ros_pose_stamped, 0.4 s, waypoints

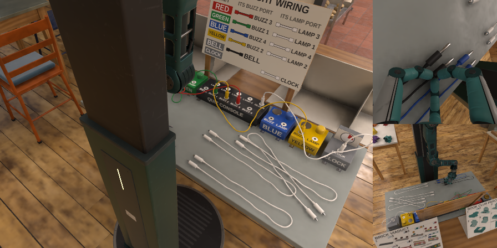R 122 148 7, -2 -52 -86, -89 -39 25, 11, tips 0 -13 137, 13 7 137, -11 7 137. Base. Camera -417 -411 781, 57 43 -70, 60 -80 1
pose: {position: {x: 0.1216, y: 0.1478, z: 0.0072}, orientation: {x: 0.823, y: -0.501, z: 0.130, w: 0.234}}
gripper: {position: 0.0110}
thumb: {thumb_x: 0.0000, thumb_y: -0.0133, thumb_z: 0.1366}
index: {index_x: 0.0129, index_y: 0.0074, index_z: 0.1367}
middle: {middle_x: -0.0113, middle_y: 0.0066, middle_z: 0.1366}
base: {forward: 0.0000, left: 0.0000, turn_left: 0.000}

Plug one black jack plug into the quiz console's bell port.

pose: {position: {x: 0.1216, y: 0.1481, z: 0.0059}, orientation: {x: 0.820, y: -0.507, z: 0.127, w: 0.234}}
gripper: {position: 0.0000}
thumb: {thumb_x: 0.0000, thumb_y: -0.0087, thumb_z: 0.1339}
index: {index_x: 0.0076, index_y: 0.0049, index_z: 0.1331}
middle: {middle_x: -0.0048, middle_y: 0.0026, middle_z: 0.1331}
